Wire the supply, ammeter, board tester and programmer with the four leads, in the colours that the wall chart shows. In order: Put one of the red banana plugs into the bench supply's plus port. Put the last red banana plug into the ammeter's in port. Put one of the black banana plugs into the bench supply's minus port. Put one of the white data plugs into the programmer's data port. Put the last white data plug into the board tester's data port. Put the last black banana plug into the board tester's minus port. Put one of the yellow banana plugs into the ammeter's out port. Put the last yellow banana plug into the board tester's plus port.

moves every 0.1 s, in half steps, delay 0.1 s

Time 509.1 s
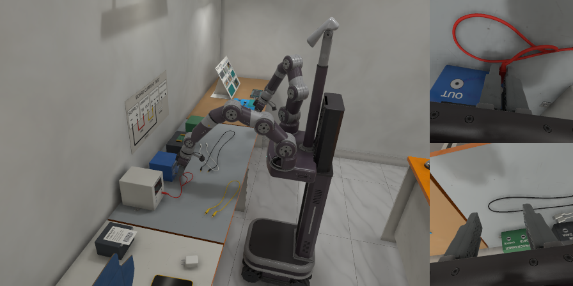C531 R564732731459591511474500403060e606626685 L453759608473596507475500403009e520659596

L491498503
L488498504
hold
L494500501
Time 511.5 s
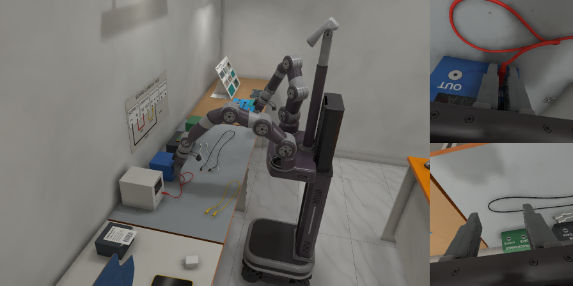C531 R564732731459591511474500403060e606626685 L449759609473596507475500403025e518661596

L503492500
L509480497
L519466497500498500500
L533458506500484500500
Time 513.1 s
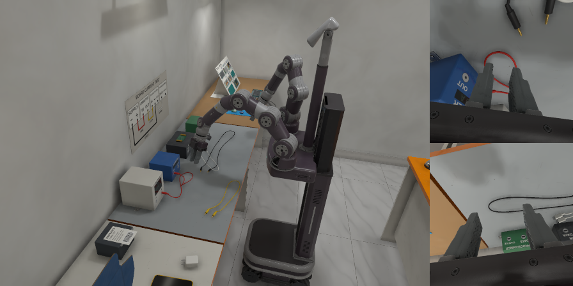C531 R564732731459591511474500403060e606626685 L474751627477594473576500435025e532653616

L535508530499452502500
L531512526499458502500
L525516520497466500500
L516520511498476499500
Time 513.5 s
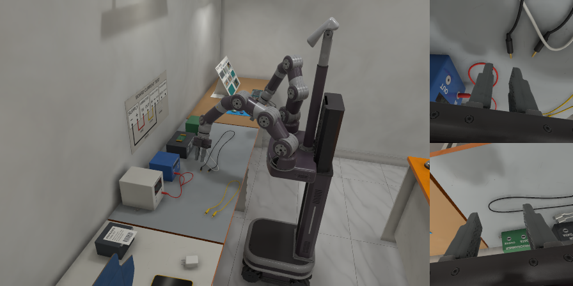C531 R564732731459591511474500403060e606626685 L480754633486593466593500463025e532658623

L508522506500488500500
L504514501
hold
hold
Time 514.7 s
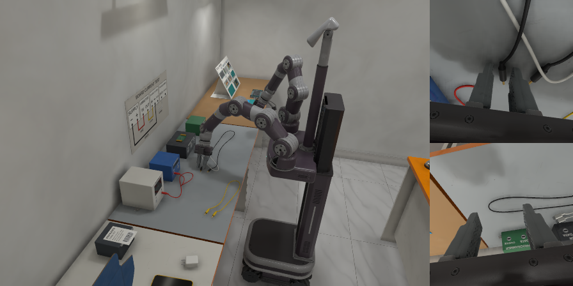C531 R564732731459591511474500403060e606626685 L482767634487593465594500465025e529666625

hold
hold
L501502498500500500475
hold
hold
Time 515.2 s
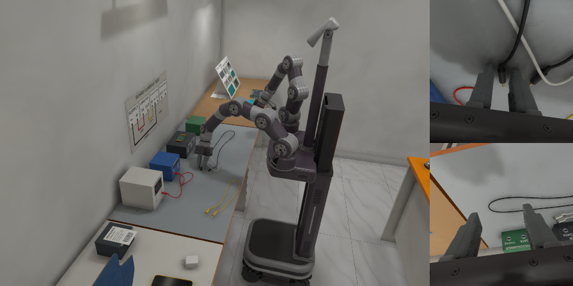C531 R564732731459591511474500403060e606626685 L482767634486593465593500464009e529666626

hold
L501490496
L501470496
Re500502500 L497450483500512500500e509454484
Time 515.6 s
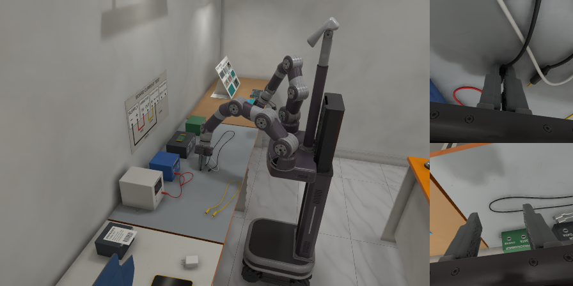C531 R564732731459591511474500403060e606626685 L482766633487593465593500464009e530664625

L493442458500528500500
L486452439500542500500
L483472427498548499500
L482486424498550499500
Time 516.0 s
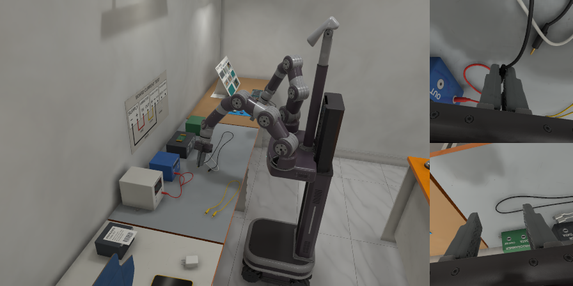C531 R564732731459591511475500403060e606626685 L479755621477593471579500439009e533652615

L483490427500552500500
L484490428500552500500
L487490428500552500500
L487490428500552500500
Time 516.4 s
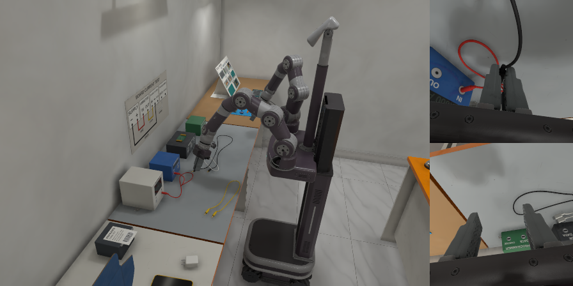C531 R564732731459591511475500403060e606626685 L475754607469593481553500415009e533646602

L487490428500552500500
L487492435500546500500
L489494449500534500500
L490494459498528499500
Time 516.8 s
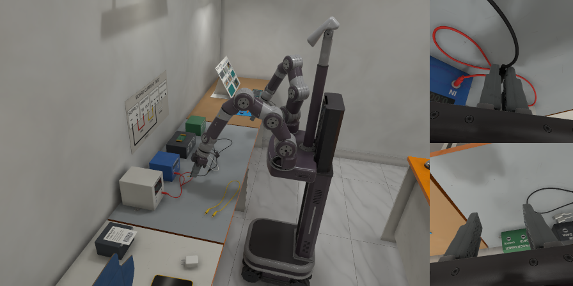C531 R564732731459591511475500403060e606626685 L472752593464593494519501402009e532642591

L490494462498528499500
L490494459500528500500
L486494454500528500500
L483494451499530502500
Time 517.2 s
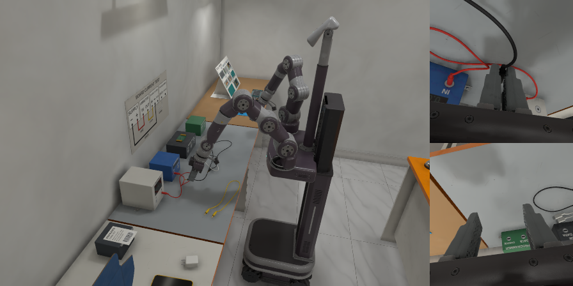C531 R564732731459591511475500403060e606626685 L469751584464593501498501400009e530642583

L479494449500530503500
L466494440500526500500
L450494431500520500500
L444500441499510502500
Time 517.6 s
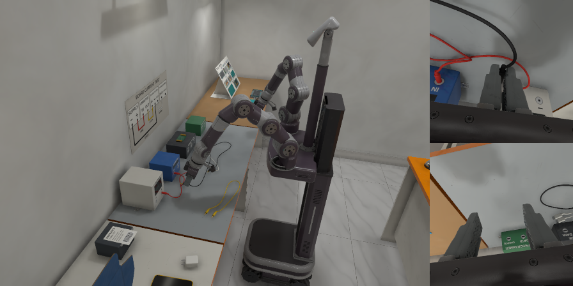C531 R564732731459591511475500403060e606626685 L462750571465593509478501402009e527647573

L445506459
L456510479
L471510497499500502500
L487506505
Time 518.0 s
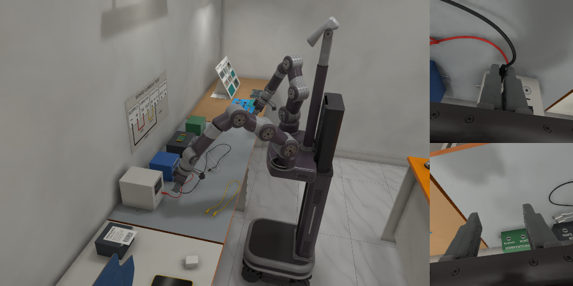C531 R563732731459591511474500403060e606626685 L451752563465593510475501403009e522655570

L498500503
hold
hold
hold
hold
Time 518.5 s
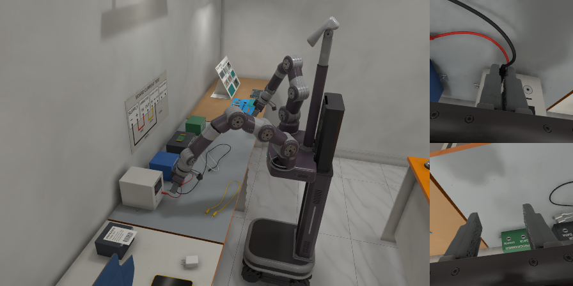C531 R564732731459591511474501403060e606626685 L449753564464593509475500403009e521655570

L503496502
L503496502
hold
hold
L496504488
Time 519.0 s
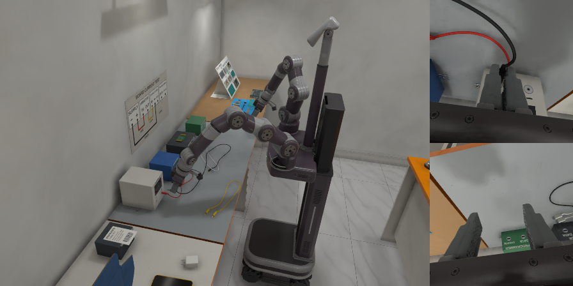C531 R564732731459591511474500403060e606626685 L449753564464593509475500403009e521655570

L491510472
L484514457
L479518449
L478516451
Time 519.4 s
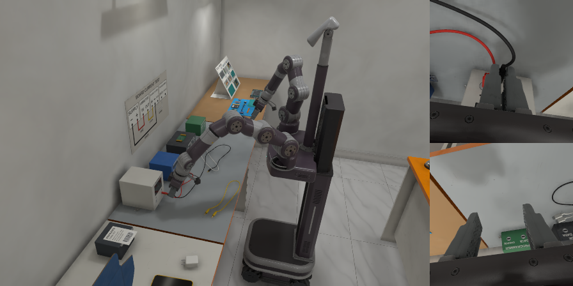C531 R563732731459591511475500403060e606626685 L445757554465593510475501403009e519661565

L479512461
L479508478
L481502492
L484498501
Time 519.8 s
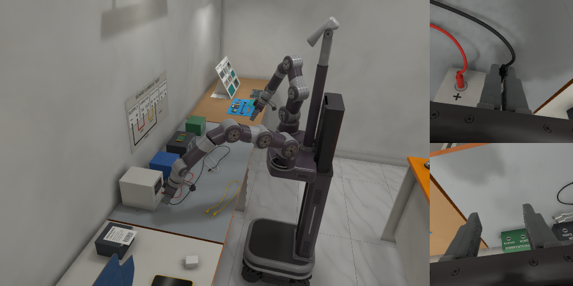C531 R564732730459591511474500403060e606626685 L440758550464593510475501403009e516668562

L489498505
L491496503
L491496503
L489498505
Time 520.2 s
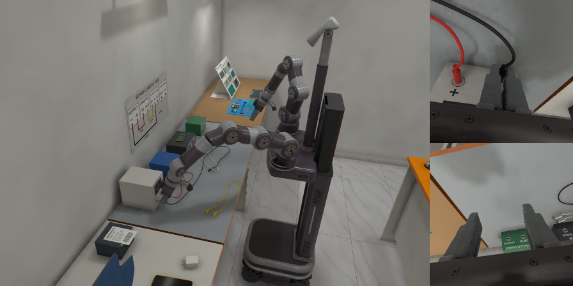C531 R564732731459591511474501403060e606626685 L438758550464593510475500403009e515670563

L491498503
L495498504
hold
hold
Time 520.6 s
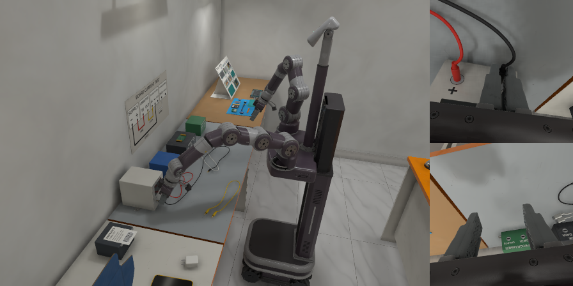C531 R564732730459591511475501403060e606626685 L436758551465593509475500403009e514672563

L492498504
L487498505
L484498506
L483498507
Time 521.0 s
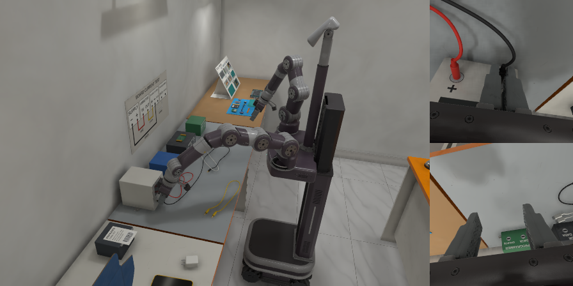C531 R564732730459591511475501403060e606626685 L435758551465593509475500403009e514674563

L480498508
L477498508
L481498506
hold
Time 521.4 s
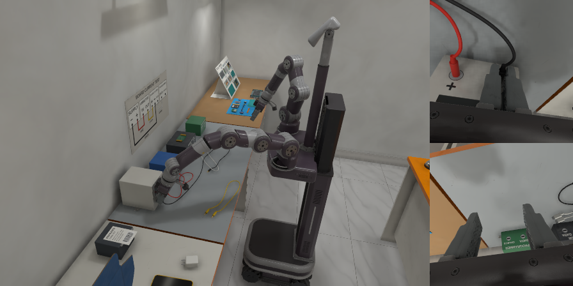C531 R564732730459590511475501403060e606626685 L434758551466594509475501403009e513676563

hold
hold
L492498504
L500498503
L503498502
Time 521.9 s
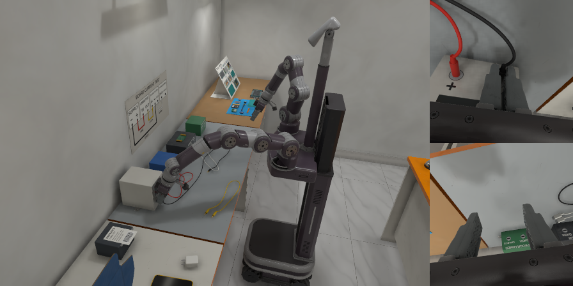C531 R564732730459590511474501403060e606626685 L434758551465593509475500403009e513675563

L506498502
hold
hold
L505496503501502498516
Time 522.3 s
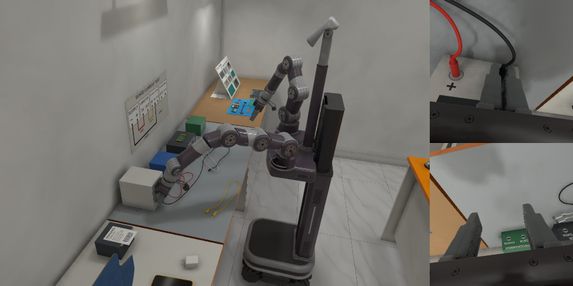C531 R563732731459591511474501403060e606626685 L434758551464593509475500403009e513674563

hold
L504494501
L504492501
L511478498
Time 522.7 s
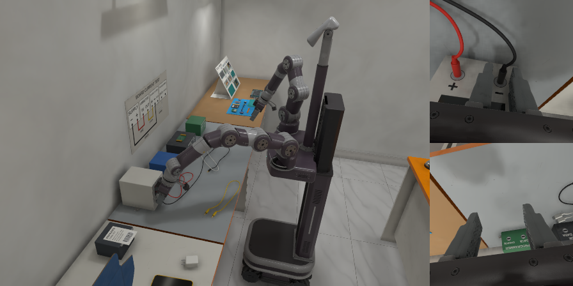C531 R564732731459591511474500403060e606626685 L434758551465593510474501403025e514673563

L522464500
L533456526500506500500
L542458556500514497500
L542474580498520496500
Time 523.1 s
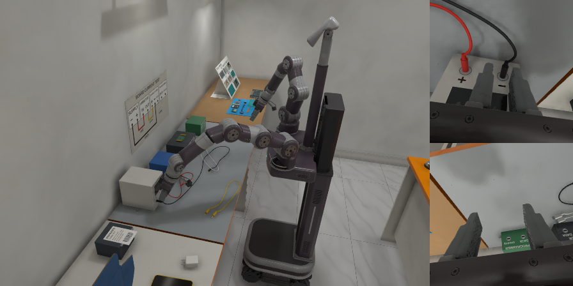C531 R564732730459591511474501403060e606626685 L440751555465593511471500404025e518662566

L539492595499522494500
L535500600499524494500
L534500602499524494500
L536500603497524493500
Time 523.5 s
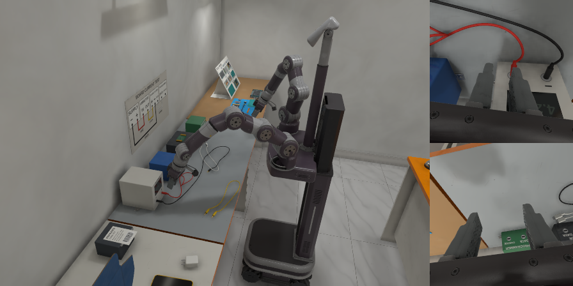C531 R563732731459591511474501403060e606626685 L448749575470594515456500410025e521654576

L538500602497524493500
L537500601499524494500
L535502600498524496500
L537502601498524496500
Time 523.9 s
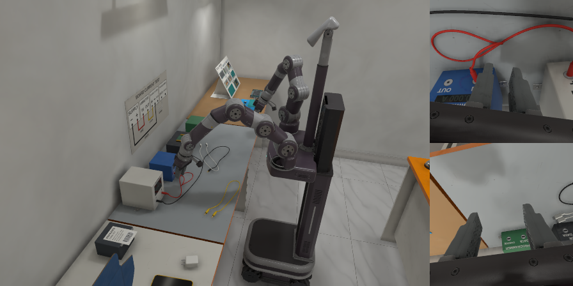C531 R564732731459591511474501403060e606626685 L456750597477596517441500420025e523651588

L535500600498524496500
L535502600498524496500
L535500600498524496500
L537500601496524495500
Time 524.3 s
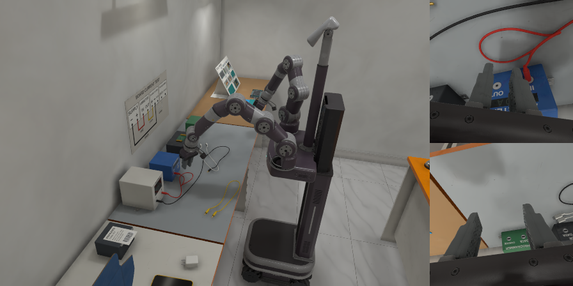C531 R564732731459591511474501403060e606626685 L464750620483597518427500432025e525650600

L536500598496524495500
L535500600498524496500
L535502597497522498500
L535502597497524498500
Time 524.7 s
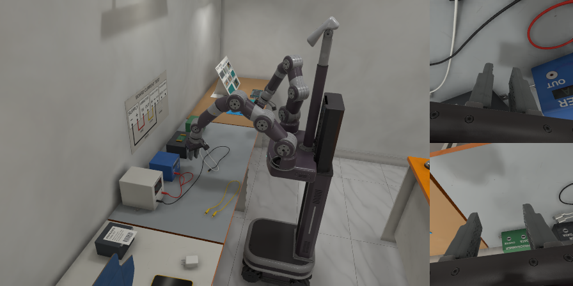C531 R564732731459591511474500403060e606626685 L472751642489598517416500446025e527651612

L535500597498524496500
L534502594497522498500
L534502594498522499500
L529500584498520499500
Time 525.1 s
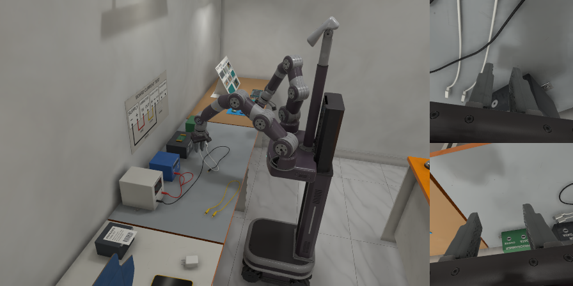C531 R564732731459591511474500403060e606626685 L480751663494599515408500462025e530656624

L525502569498516499500
L519504550498512499500
L513504531500508500500
L505502513500504500500
